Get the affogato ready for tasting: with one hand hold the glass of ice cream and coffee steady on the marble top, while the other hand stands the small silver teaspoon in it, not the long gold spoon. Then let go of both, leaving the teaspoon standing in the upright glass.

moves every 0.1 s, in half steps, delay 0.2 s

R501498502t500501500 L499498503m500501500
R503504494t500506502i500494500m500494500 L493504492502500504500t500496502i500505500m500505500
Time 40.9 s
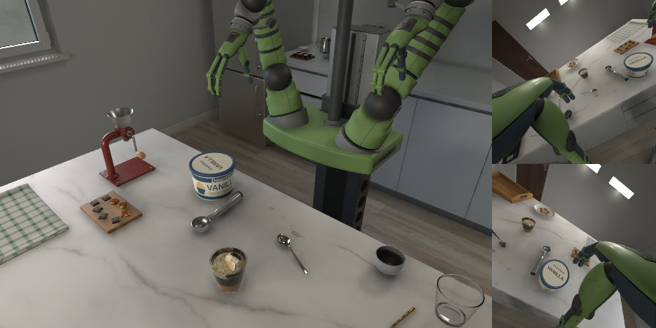C532 R489590510500600500430500428118t515472641i523610644m506610644e506525625 L588577469500600500570500572118t515527641i523390644m506390644e665535559

R510512476499504498500t500511502i500488500m500488500 L484512475504500507500
R517526452497506499500t500511504i500488500m500488500 L469524447508498514500i500505500m500504500
R527536428496510497500t500512501i500488500m500488500 L454536420511498519500t500496501i500501500m500501500
R534546411495512498500t500510500i500488500m500488500 L442546402513498525500t500499500i500501500m500501500
R536550403494512497500t500506498i500488500m500488500 L437550393515496528500
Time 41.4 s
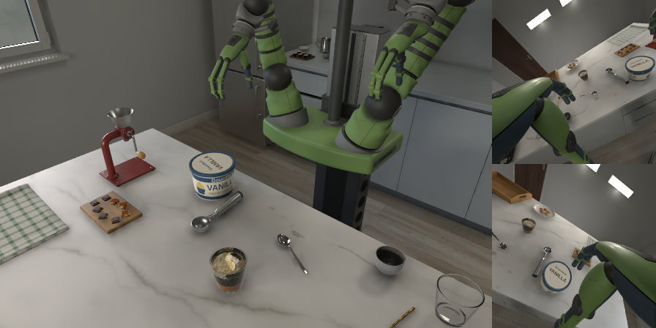C532 R491593504501600499428500430097t515485645i523596644m506597644e506526618 L583580462494600504569502572113t515523643i523395644m506395644e662533552

R538550402494512497500t500505499i500488500m500488500 L436552391515496528500
R536550403494512497500t500506501i500488500m500488500 L437550393515496528500
R539550404495512498500i500488500m500488500 L437550393514496529500
R539550404494514497500t500508499i500488500m500488500 L437550393514496529500
R539550404494514497500t500506500i500488500m500488500 L437550393514496529500
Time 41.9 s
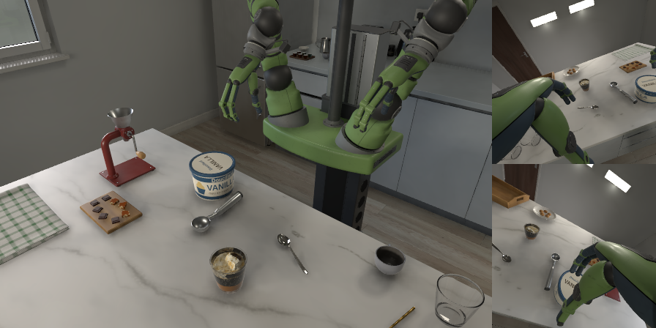C532 R499604483503600496423499437067t515495645i523577644m506577644e510530597 L569590440475595515567506574112t515522642i523396644m506395644e651530530

R537550405492512498500t500509501i500489500m500489500 L435552394514496529500
R537550405493512499500t500512502i500495500m500495500 L436552396514496529500
R537550405493512499500t500512501i500496500m500496500 L436552396514496529500
R537552405494512497500t500512501 L435552397515496528500
R537552405494512497500t500503500i500499500m500499500 L434552395515496528500
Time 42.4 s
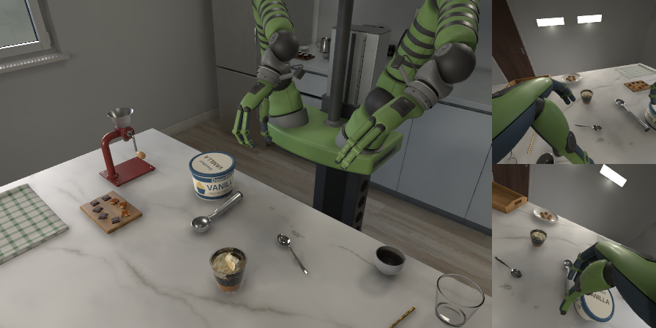C532 R507614462504600491417498444039t515509646i523563644m506564644e517538576 L554601418456586525564511576112t515522642i523396644m506395644e630531508

R536552407494512497500t500503500i500497499m500498499 L432554396516496530500
R538552406494512497500t499503500i500500499m500499500 L431556399514496531500
R538554406494514497500t500505500i500501500 L429558402514496531500
R536556407494512497500t500502500i500500501 L428560405514496529500
R535558410495512498500t500505500i500497499m500499499 L424562407515496528500
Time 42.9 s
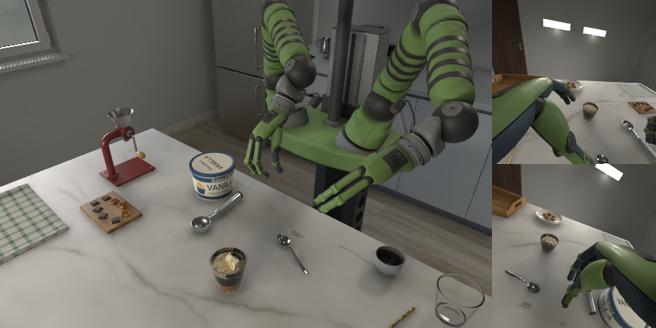C532 R514626441505599487412499452029t515517647i523561643m506562644e524553557 L539612397439572533559514579112t515522642i523396644m506395644e612545484

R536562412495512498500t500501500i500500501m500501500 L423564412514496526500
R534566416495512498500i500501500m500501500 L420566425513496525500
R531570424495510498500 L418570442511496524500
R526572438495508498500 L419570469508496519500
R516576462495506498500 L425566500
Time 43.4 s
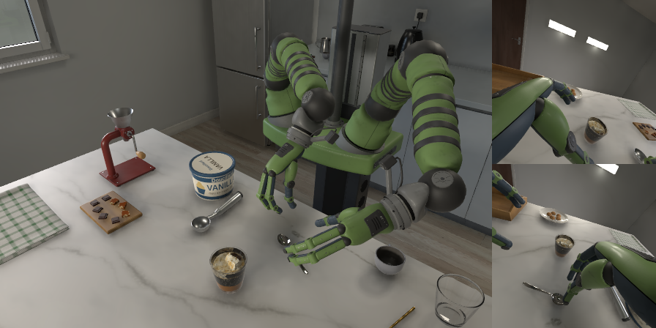C532 R521639422505599484408498460027t515520647i523561644m506562644e532578539 L523624379427557538555516582112t515522642i523396644m506395644e602568464

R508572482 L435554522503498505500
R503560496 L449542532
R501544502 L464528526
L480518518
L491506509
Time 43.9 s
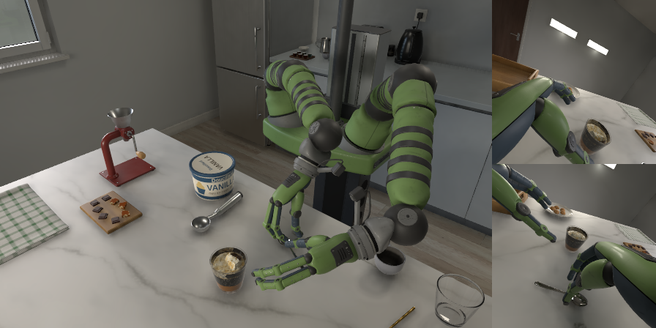C532 R524653416506598482407498462027t515520647i523562644m506562644e535591534 L510636381424552539553516583112t515522642i523396644m506395644e597575461

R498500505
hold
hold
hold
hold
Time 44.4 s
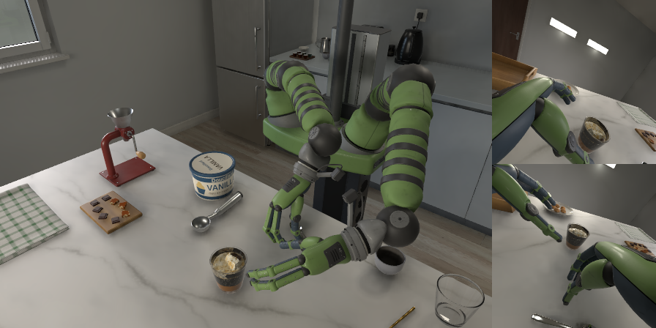C532 R523654416506598482407498462027t515520647i523562644m506562644e535591534 L509637382424552539553516583112t515522642i523396644m506395644e596575461

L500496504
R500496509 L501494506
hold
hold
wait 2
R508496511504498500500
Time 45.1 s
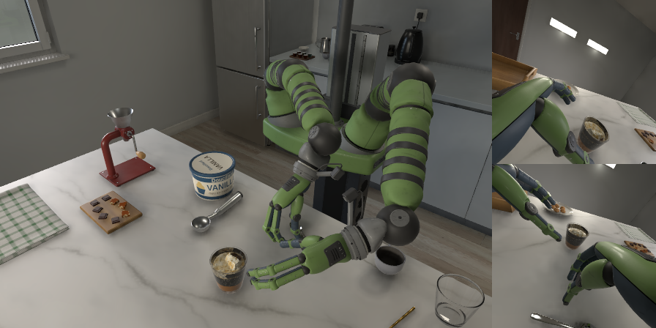C532 R523654417506598482407498462027t515520647i523562644m506562644e535590534 L509636382424552539553516583112t515522642i523396644m506395644e597574461

R516494521511496499500
R531494531520492498500
R538494541526490497500
R543496541527490499500
R537500539524492498500
R528508530518494499500
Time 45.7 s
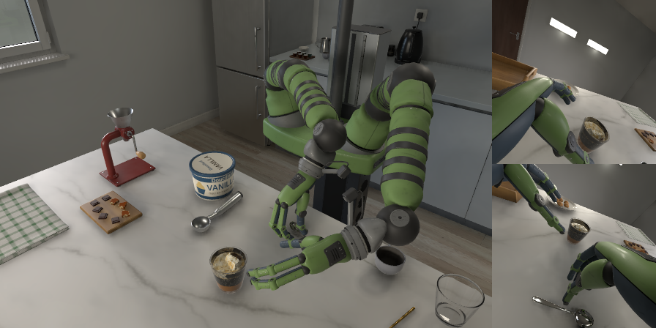C532 R529653423507600495409504458027t515520647i523562644m506562644e537591534 L509636382424552539553516583112t515522642i523396644m506395644e597574461

R519514522512496498500
R509512513
hold
hold
hold
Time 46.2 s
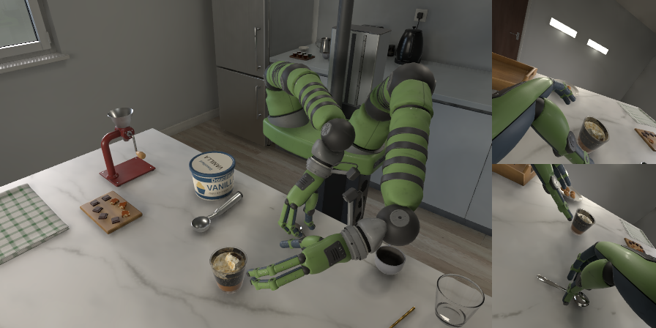C532 R533656427508600504411509456027t515520647i523562644m506562644e539594534 L509636382424552539553516583112t515522642i523396644m506395644e597574461

R498500505
R499502507
R501506506500502500500
R502508508501504502500
R502510508
R501510506
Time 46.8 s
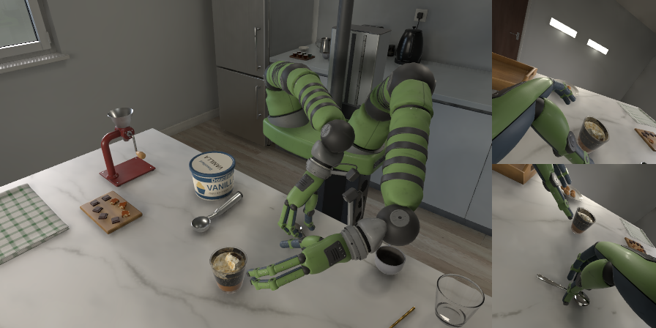C532 R533657427508600504410509457027t515520647i523562644m506562644e539594533 L509636382424552539553516583112t515522642i523396644m506395644e597574461

R501510506498502501500
R501510506
R501510506
R500510504
R500510504
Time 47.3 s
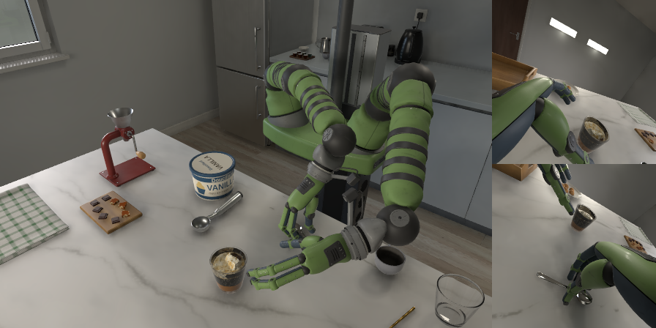C532 R534659428507600504410508458027t515520647i523562644m506562644e539594534 L509636382424552539553516583112t515522642i523396644m506395644e597574461

R500512504
R500510504
R500510504
R498510505
R498512505i500501500
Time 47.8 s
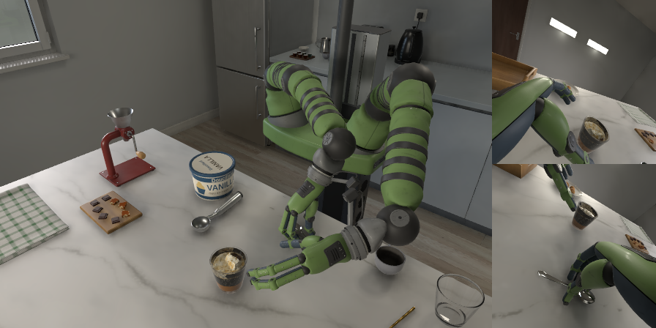C532 R534662427507600503410508458027t515520647i523561644m506562644e539595533 L509636382424552539553516583112t515522642i523396644m506395644e597574461

R500498504
Ri500502501
hold
Ri500502501
hold
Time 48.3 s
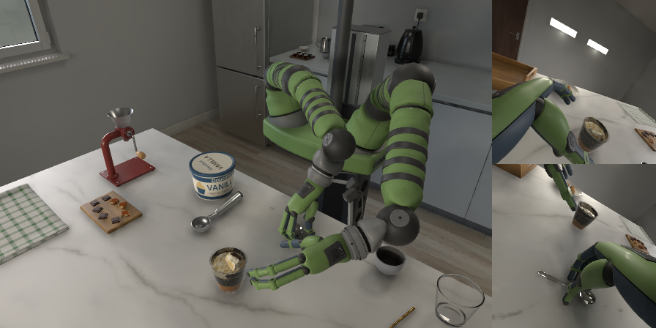C532 R534662427507600503410508458027t515519647i523561643m506562644e539595533 L509636382424552539553516583112t515522642i523396644m506395644e597575461

Ri501502501
Rt500502500i500500501m500499500
R498498505t500508500i500494501m500493500
R500496504t500503500i500496500m500496500
Rt500505501i500497499m500499500
Rt500505500i500496498m500499499
R500496504
hold
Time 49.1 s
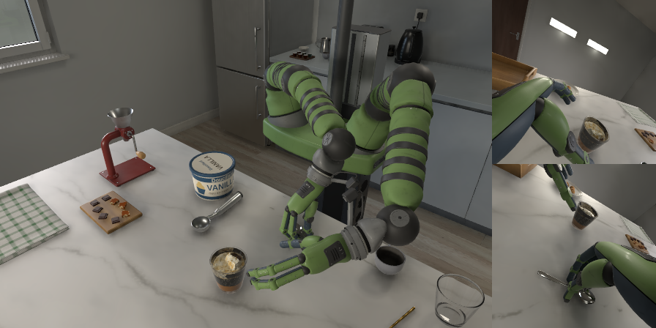C532 R534662427507600504410508458017t515525647i523557643m506558644e539595533 L509636382424552539553516583112t515522642i523396644m506395644e597575461

R498498508t500502500m500498500
R496498509502500499500t500499500i500502502m500501501
R494498515504500498500t500501499i500498501m500497501
R493498520m500496501
R489498526506500499500i500497500m500495500
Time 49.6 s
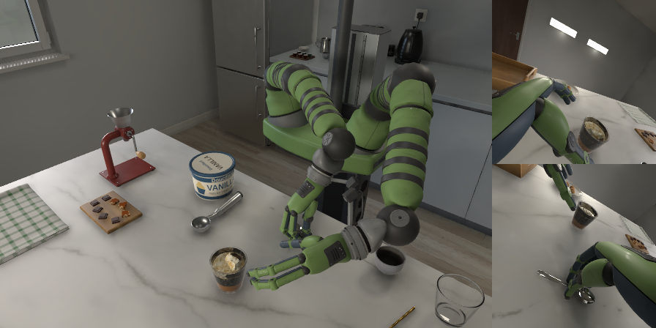C532 R533662428507600504410508458011t515529647i523555644m506557643e539594533 L509636382424552539553516583112t515522642i523396644m506395644e597574461

R486496533508500498500t500504500i500497499m500499499
R482498537510500497500t499499500i500499500m500499500
R479496541510500497500
R479496541511500499500
R480496543512500498500
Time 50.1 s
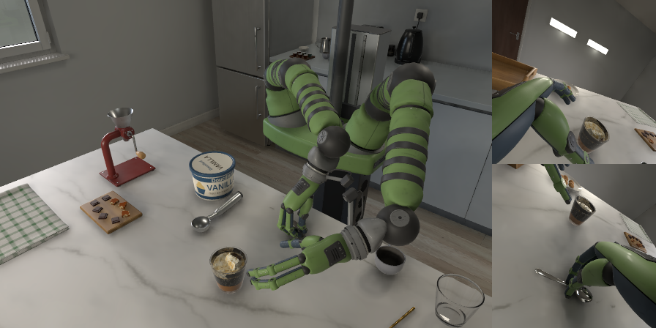C532 R531662433509599509410512459006t515531646i523552644m506553644e535587536 L509636382424552539553516583112t515522642i523396644m506395644e597574461

R483498539511500499500
R482496535510500497500
R486498528
R489496522506500499500
R494498515
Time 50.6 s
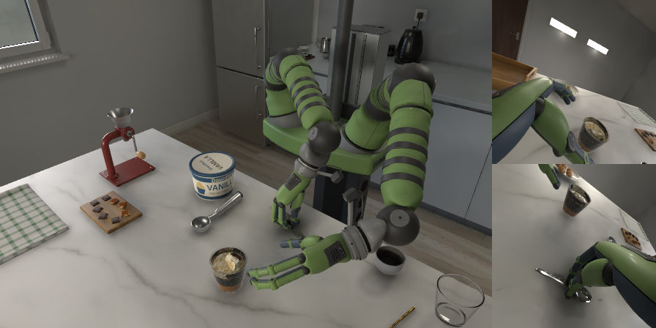C532 R527661441510598516410516460007t515530646i523552644m506552644e532581538 L509636382424552539553516583112t515522642i523396644m506395644e597575461

R499498510
hold
hold
hold
Rt500496500i500505500m500504500
R499496503t500490501i500510500m500510500
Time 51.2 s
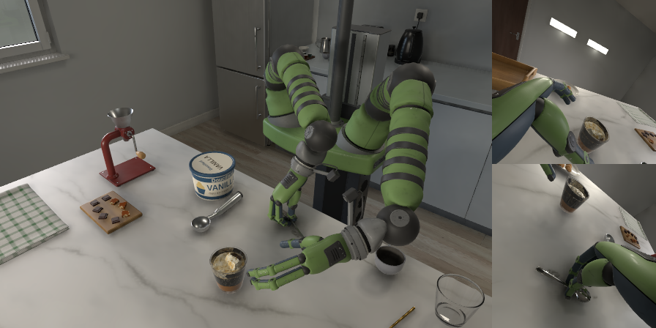C532 R526661443511598519410518460007t515530646i523552644m506552644e531580538 L509636382424552539553516583112t515522642i523396644m506395644e597575461

R499494503t500490500
R503492501i500506500
R504492498
R507494496500502500500
R507498496
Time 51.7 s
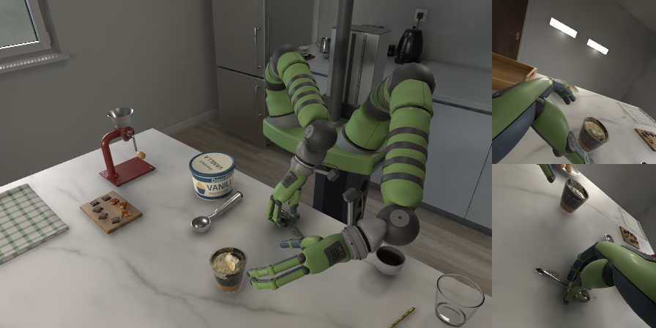C532 R526660443511598519410517460026t515521647i523562644m506562644e531580538 L509636382424552539553516583112t515522642i523396644m506395644e597575461

R505502497
R503504501
R501504502
R500506504
R500508504
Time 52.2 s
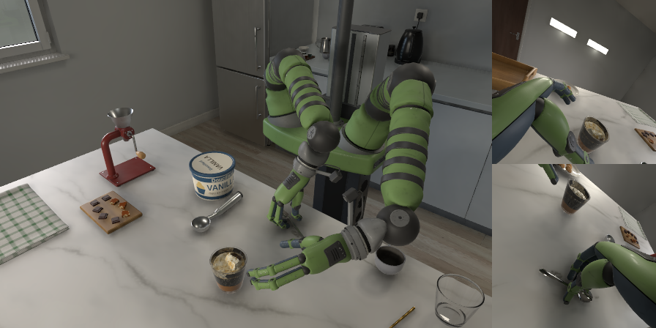C532 R527661442511598519410518461026t515521647i523562644m506562644e532583537 L509636382424552539553516583112t515522642i523396644m506395644e597575461

R500498504
Ri500501501
hold
Ri500501501
hold
hold
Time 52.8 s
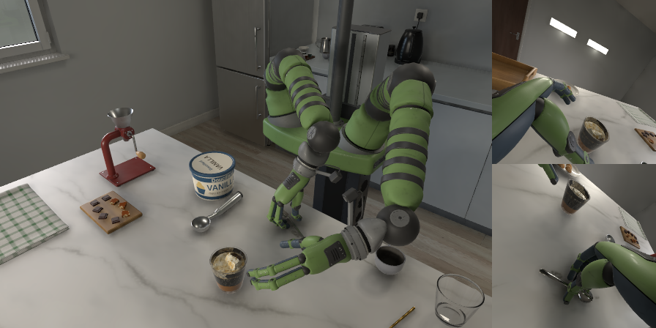C532 R527661442511598518410517461026t515521647i523562644m506562644e532583537 L509636382424552539553516583112t515522642i523396644m506395644e597575461

Rt500501500m500499499
R503500501500502500500t500505500i500495500m500494500
R504500500m500495500
R506500499t500505500i500494500m500495500
R504500500497502499500t500505500i500495500m500495500
R501500502i500495500m500495500
Rt500504500i500495500m500495500
R500500504500500500500t500504500i500495500m500495500
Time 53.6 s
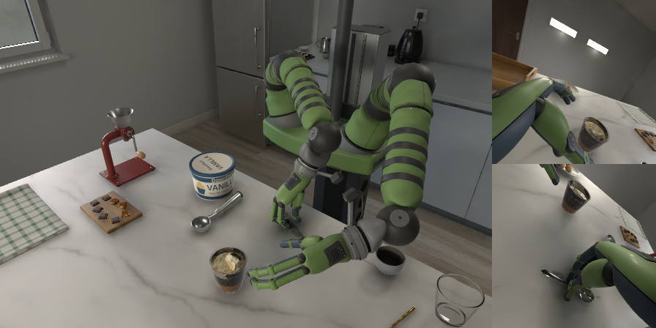C532 R528661441511598518409517462011t515528647i523554644m506554644e533584537 L509636382424552539553516583112t515522642i523396644m506395644e597575461

Rt500504499i500495500m500495500
Rt500498500i500494500m500499500
Rt500503500i499498499m500499499
Rt501510500i499496497m500498498
Rt502518499i498494496m500495497
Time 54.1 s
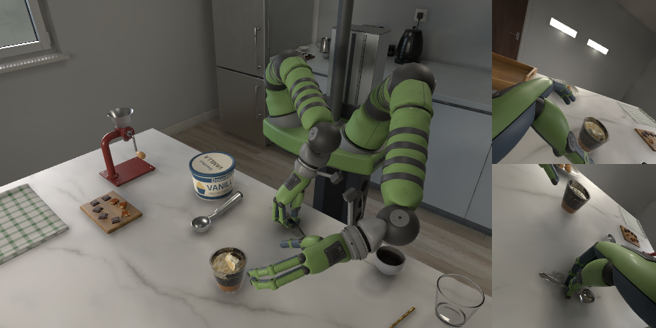C532 R528661441511598518409517462004t515529646i523548645m506549644e533584537 L509636382424552539553516583112t515522642i523396644m506395644e597575461

hold
Rt502516499i498492497m500494498
hold
hold
R496488500496500500500
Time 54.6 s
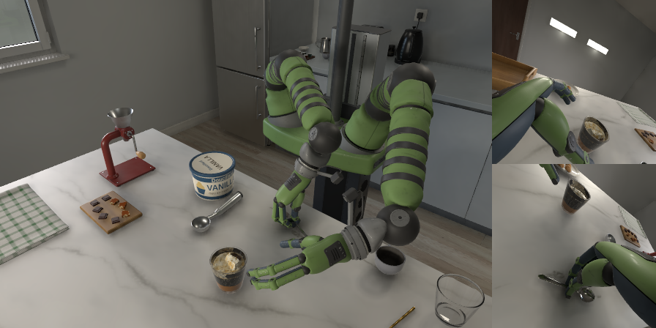C532 R528661441511598518409517462001t514532646i523547644m507549644e533584537 L509636382424552539553516583112t515522642i523396644m506395644e597575461

R492474498492502498500
R486450492484504495500
R480434488476506493500i499493497
R473418480467508490500t501513498m499495497
R470414478462508489500
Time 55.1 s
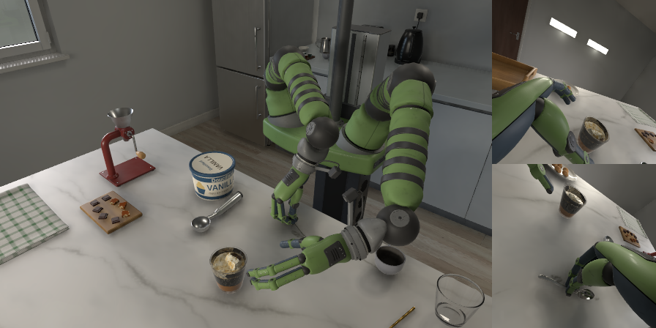C532 R526656439514599510409516462000t515536646i522545643m506547644e531578539 L509636382424552539553516583112t515522642i523396644m506395644e597575461

R469418476458510486500
R469428476457510487500
R470438478457510487500 L496502505500502500500
R470446478455510488500 L489508506501502502500
R470452478455510488500 L483516507501504502500
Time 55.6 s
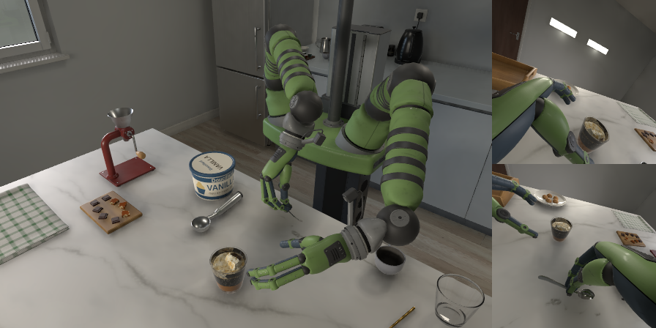C532 R521640432521596481408514464000t514536646i523545643m506547644e525564548 L509636382424552539553516583112t515522642i523396644m506395644e597575461

R471456480456510485500 L477522508502506504500
R472458479456510485500 L473524510504508503500
R472460479456510485500 L472526511504508503500
R471464477457510487500 L470526512504508503500
R471468477457510487500 L470524512502506504500
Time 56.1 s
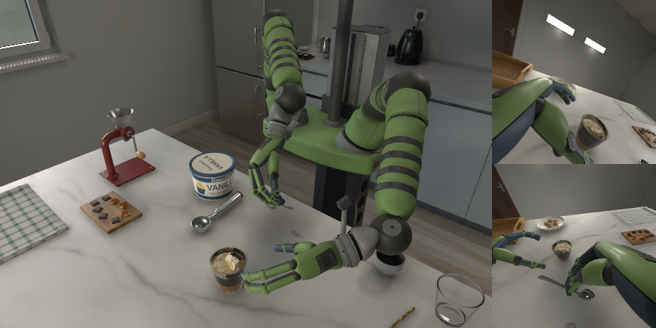C532 R515631425528583451406512467000t514536646i523545643m506547644e524555555 L504641383425550543557516581112t515522642i523396644m506395644e594580459

R470470475457510487500 L471524514502506504500
R470472473457510487500 L471524514502506504500
R469476472457510487500 L472524515
R469480472457510487500 L470522516503504501500
R467482468456510485500 L469522519
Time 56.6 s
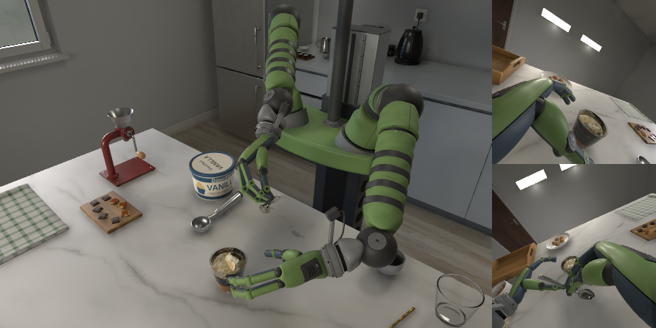C532 R509624418530561427405510470000t514536646i523545643m506547644e533555555 L498647386426547548560515578112t515522642i523396644m506395644e590587457

R467480465454510486500 L469518519501502502500
R466482462455512488500e602612445 L470518521
R464486458453512489500e574620444 L470518521
R462492455455512488500 L469516523
R459500454455510488500 L469516523
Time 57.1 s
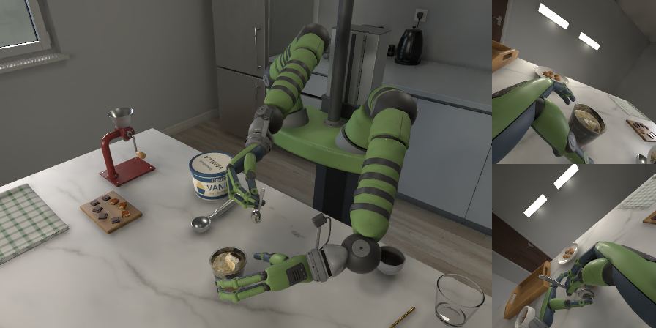C532 R502620409528533410404511474000t514536646i523545643m506547644e555572546 L492651389426546549561515578112t515522642i523396644m506395644e587590457

R463504457458510489500e507620451 L473516522
R468506463463508491500 L477512520
R475504470470506491500 L482508517
R478504480478506494500 L484506513
R487502489486504496500e488542486
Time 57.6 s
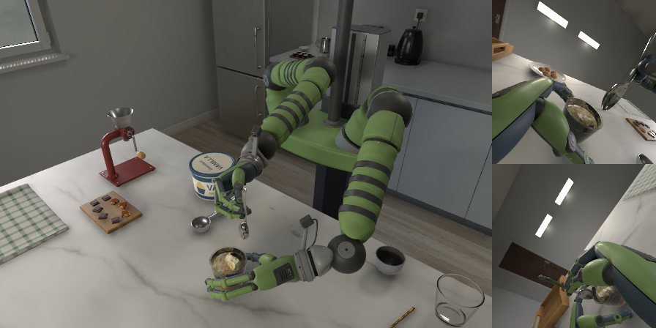C532 R494619399524505403403511476000t514536646i523545643m506547644e557594537 L487655393426546549561515578112t515522642i523396644m506395644e585590457

Re491522491
hold
R499496503
hold
hold
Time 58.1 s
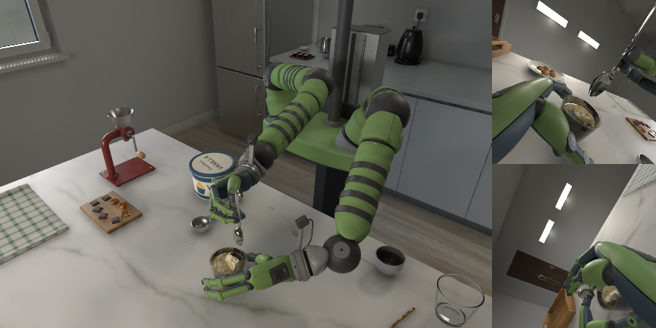C532 R492619397523499403403511477000t514536646i523545643m506547644e556598535 L486655393426546549561515578112t515522642i523396644m506395644e585591458

hold
R500500504 L500496504t500496500i500503500m500503500
R502502504 Lt500492502i500508500m500508500
R502506504 L503496505t500490502i500512500m500512500
R502510504 Lt500488501i500512500m500512500
R500512504 L503496505502502499500t500492499i500512500m500512500
R500514504 Li500512500m500512500
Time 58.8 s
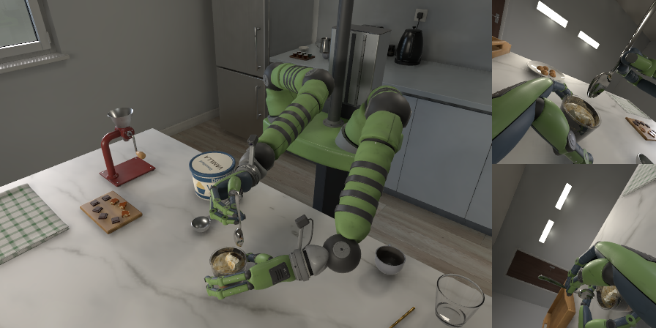C532 R493620397523499403403511477000t514536646i523545643m506547644e556599535 L486655393426546549561515578089t516511644i523407644m506407644e585590458

R500512504 Lt499496500i500505500m500510500
R501512506 L500498504500500500500i500499500m500505500
R501510506 Lt500498500i500501500m501500500
R500510504 Lt501498503i500507499m500503499
R500508504 Lt500495503i499510499m500505499
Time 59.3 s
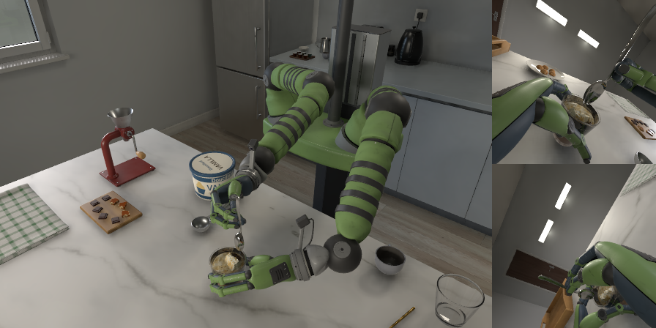C532 R493623397523499403403511477000t514536646i523545643m506547644e557601535 L486655394427546550562514577082t515510643i523412644m506415644e585591458

R500506504 Lt500493503i499509499m500505499
hold
hold
hold
Lm500503499
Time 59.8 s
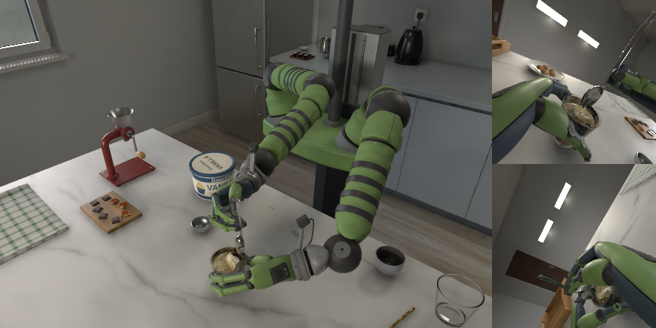C532 R493625398522499403403511478000t514536646i523545643m506547644e557602535 L486655394426546550562515577076t515508646i523416644m506418644e585591458

hold
hold
Lt500498500i500503500m500502500
Lt500499500i500499500m500500501
Lt500501500m500499500
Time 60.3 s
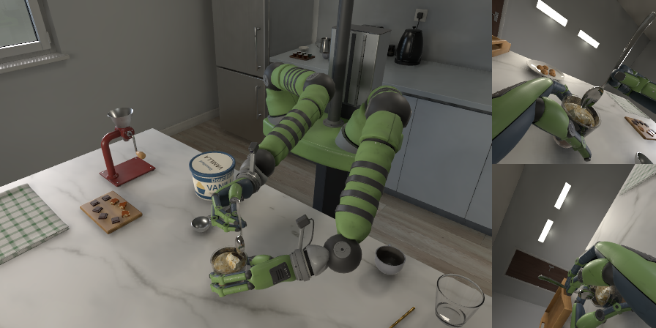C532 R493625397522499403403511478000t514536646i523545643m506547644e557602535 L486655394426546550562514578076t514509646i523416644m506418643e585591458

L501496502t501496500i500498500m500498500
Lt500501499i500498500m500498500
Lt501498500i500497500m500497500
Lt500510498i500489500m500488499
Lt501507498i500487499m500486499
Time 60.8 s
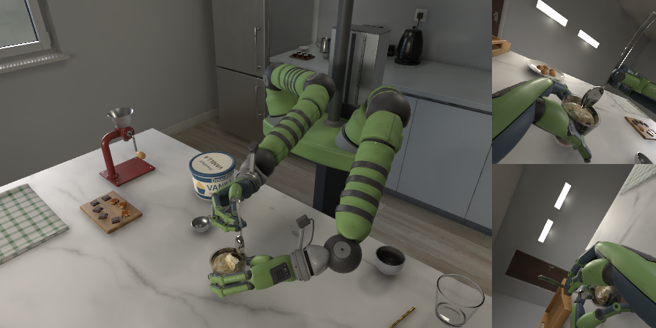C532 R493625398522499403403511478000t514536646i523545643m506547644e557602535 L486655394427546550562514577082t515510645i523412644m506415644e585591458

Lt500513496i500491500m500490500
L500498504t500506498i500499500
Lt500502500
Lt500496501
Lt500497500
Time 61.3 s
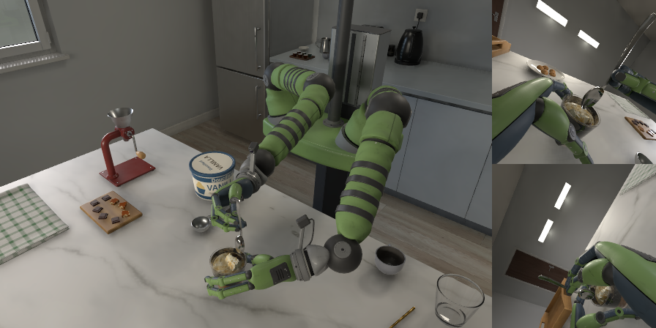C532 R493625398522499403403511478000t514536646i523545643m506547644e557602535 L486655394427546550562514577104t515521643i523402644m506402644e585591458

Lt500497499
L504494500
L511490496
L523482488
L535476481
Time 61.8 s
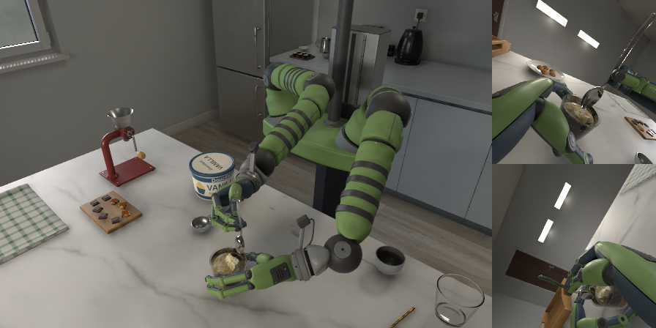C532 R493625398522499403403511478000t514536646i523545643m506547644e557602535 L487655393426546550562514578099t515516643i523402644m506402644e585591457

L546464472501500502500
L558450464507498505500
L560434460516496509500
L558422460526494515500
L545420466530494518500e520510491
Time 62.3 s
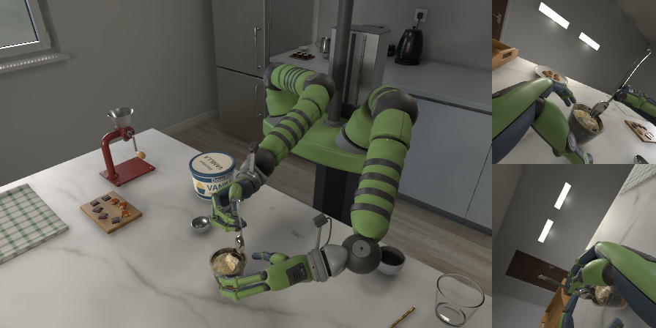C532 R493625397523499403403511478000t514536646i523545643m506547644e557602535 L496647387425543551560513579099t515516643i523402644m506402644e590590456

L536428474530494518500
L523448483521496514500
L514470492
hold
L502494504503500501500
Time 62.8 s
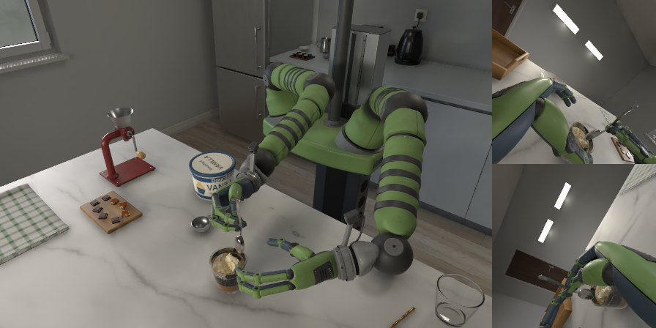C532 R493625398522499403403511478000t514536646i523545643m506547644e557602535 L503634381420526554557505582099t515516643i523402644m506402644e594590455

hold
hold
hold
hold
hold
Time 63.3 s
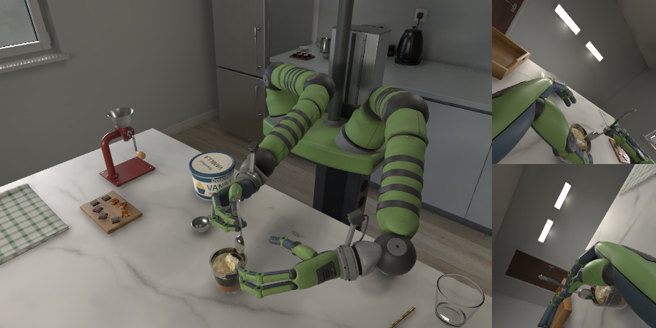C532 R493625397523499403403511478000t514536646i523545643m506547644e557602535 L503633381420524554557504582099t515516643i523402644m506402644e594590455

hold
hold
L497496504
hold
hold
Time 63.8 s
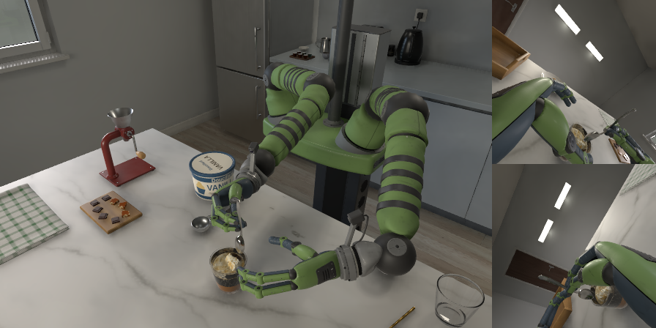C532 R493625397523499403403511478000t514536646i523545643m506547644e557602535 L503633381420524554557504582099t515516643i523402644m506402644e594590455

L500498504
hold
Lt500499502i500503500m500503500
L501492506501498502500t500496503i500509500m500508500
L502488508504498503500t500489501i500512500m500512500
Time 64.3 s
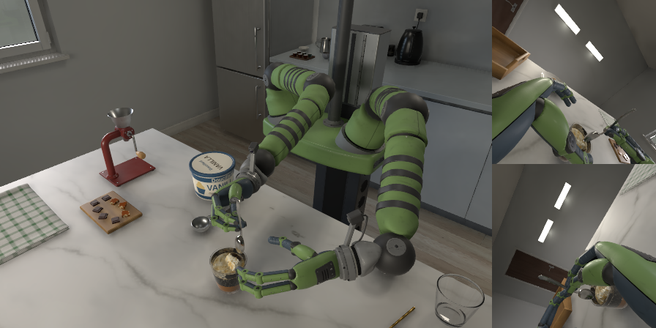C532 R493625398522499403403511478000t514536646i523545643m506547644e557602535 L503633381420525554557504582098t515516643i523403644m506403644e594590455

L503482510506498503500t500487500i500512500m500512500
L503478510507498505500i500512500m500512500
L504474511508498507500t500497499i500512500m500512500
L504472511508498507500i500512500m500512500
L504474511510498506500t500495498i500512500m500512500
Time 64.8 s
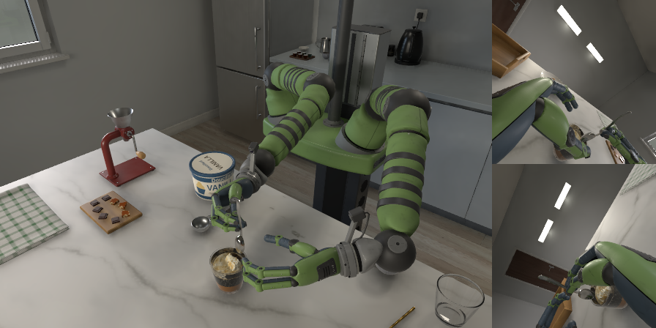C532 R493625398522499403403511478000t514536646i523545643m506547644e557602535 L503630382418520554555502583070t515506646i523422644m506421644e595587456

L504474511509498504500t500493501i500512500m500512500
L504474511509498504500t500490502i500505500m500507500
L503474514510498506500t500488502i500505500m500506500
L501474515510498506500t500488501i500503500m500504500
L501474515510498506500t500489500
